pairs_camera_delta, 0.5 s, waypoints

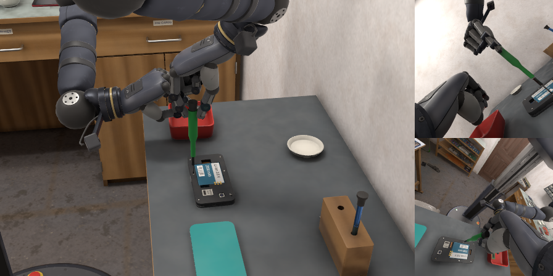R -22 -45 910, 0 82 57, -99 -8 11, 1, tips 15 37 124, 16 61 125, 7 45 63, -10 43 56, -22 42 51. L -26 -58 1037, 85 29 44, -51 69 52, 0, tips 21 -44 81, 17 -48 124, 6 -44 74, -10 -40 66, -23 -38 60. Base. Camera 1489, -1 -83 -56

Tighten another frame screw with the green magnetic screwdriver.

R: position x=+0 y=+4 z=+0 rotation rx=+0.5 ry=+32.0 rz=+21.3 grip=-1 thumb thumb_x=+3 thumb_y=+19 thumb_z=-7 index index_x=+3 index_y=-17 index_z=-6 middle middle_x=+0 middle_y=+0 middle_z=+0 ring ring_x=+0 ring_y=-1 ring_z=+0 little little_x=+1 little_y=-1 little_z=+1 | L: position x=+0 y=+0 z=+0 thumb thumb_x=+0 thumb_y=+0 thumb_z=+0 index index_x=+0 index_y=+0 index_z=+1 middle middle_x=+0 middle_y=+0 middle_z=+1 ring ring_x=+0 ring_y=+0 ring_z=+0 little little_x=+0 little_y=+0 little_z=+0 | base forward=+0 left=+0 turn_left=+0.0
